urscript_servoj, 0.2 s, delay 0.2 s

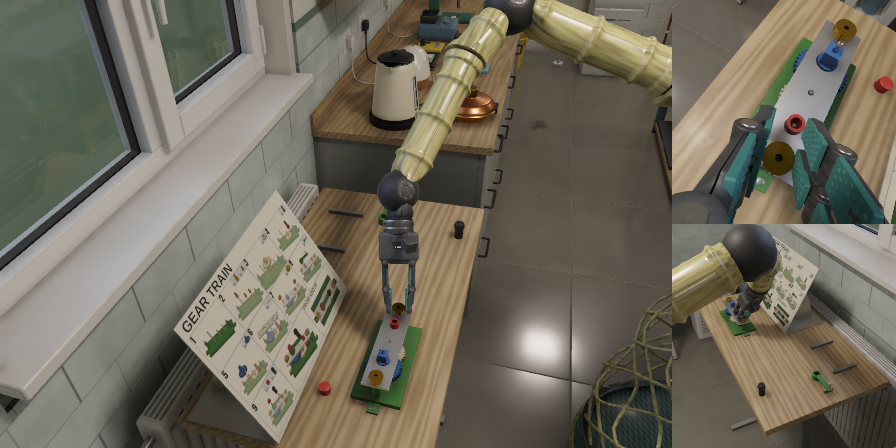R joints 115 20 42 93 -20 -29 114, 803 51 93, 3 59 -81, 100 -6 0, 27. Torso joints 617. Camera 874 882 924, 5 -80 -60, -100 -1 -6
servoj([2.0136, 0.3565, 0.7290, 1.6231, -0.3574, -0.5075, 1.9824])
rq_move(194)
set_torso([0.617])

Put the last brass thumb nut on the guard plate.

servoj([2.0953, 0.2984, 0.6249, 1.6995, -0.2930, -0.3272, 2.1563])
rq_move(217)
